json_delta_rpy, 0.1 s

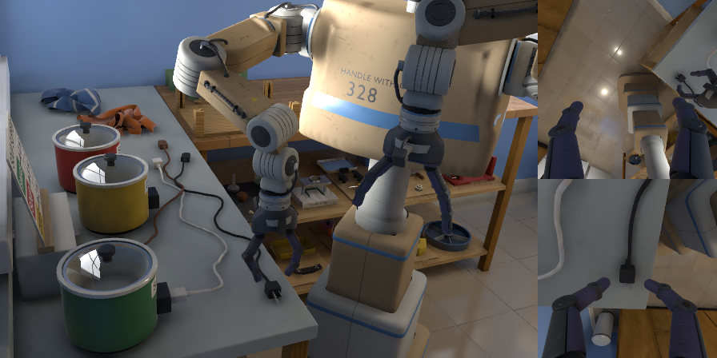R 362 -118 54, 7 9 -99, -76 65 0, 49, tips 0 -33 146, 0 33 146. L 393 115 288, 0 0 -100, 0 -100 0, 126, tips 0 75 146, 0 -74 147. Base. Camera 1220 263 738, -81 -38 -45, -45 89 6

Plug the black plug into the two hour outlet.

{"right": {"position": {"x": 0.0, "y": 0.1, "z": -10.1}, "grip": 0.33, "index": {"index_x": 0.0, "index_y": -1.0, "index_z": 0.0}}}
